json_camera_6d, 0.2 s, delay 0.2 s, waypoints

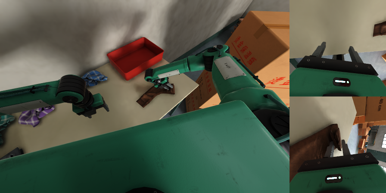R 199 -73 786, 78 35 51, 62 -35 -71, 26. L -235 81 500, 0 50 86, 92 -34 20, 79. Base. Head -14 60. Camera 684, 0 -50 -87
{"right": {"position": [0.199, -0.073, 0.786], "rotation": [0.073, -0.869, 0.490, 0.618, -0.346, -0.706], "gripper": 0.026}, "left": {"position": [-0.235, 0.081, 0.500], "rotation": [-0.391, -0.795, 0.463, 0.920, -0.339, 0.195], "gripper": 0.079}, "base": [0.000, 0.000, 0.000], "head": [-0.249, 1.049]}

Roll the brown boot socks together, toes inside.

{"right": {"position": [0.179, -0.075, 0.782], "rotation": [0.074, -0.869, 0.489, 0.609, -0.349, -0.713], "gripper": 0.029}, "left": {"position": [-0.234, 0.080, 0.500], "rotation": [-0.391, -0.795, 0.463, 0.920, -0.339, 0.196], "gripper": 0.079}, "base": [0.000, 0.000, 0.000], "head": [-0.248, 1.049]}
